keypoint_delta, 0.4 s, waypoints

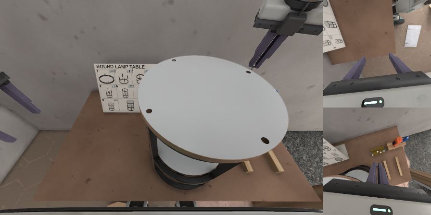R 307 210 369, 12 96 25, 90 0 -43, 7. L -421 312 200, 0 100 0, -4 0 -100, 90. Base. Head 0 50. Camera 1243, 0 77 64, 100 0 0

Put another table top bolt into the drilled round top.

R452432448508501495495501499 L500500500 B500500500
